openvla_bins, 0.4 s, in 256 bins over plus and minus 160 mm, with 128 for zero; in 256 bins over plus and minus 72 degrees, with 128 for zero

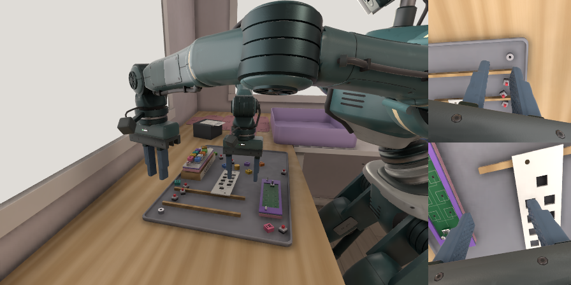R 85 100 719, 1 95 30, -97 -6 24, 67. L -131 68 554, 1 95 32, -85 -16 51, 26. Base. Camera 390, 0 -94 -33

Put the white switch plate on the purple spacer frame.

96 117 160 127 129 129 155 121 178 172 128 61 105 61 128 128 128
